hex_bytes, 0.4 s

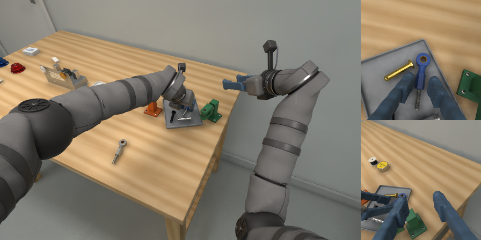R 174 409 575, -38 53 76, 89 0 45, 41. L 23 552 618, 23 82 53, 91 1 -41, 23. Camera 1384, 0 71 70, 100 0 0

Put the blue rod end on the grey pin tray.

800800800800800800AC184B7F94C27F77EE7FBBAE
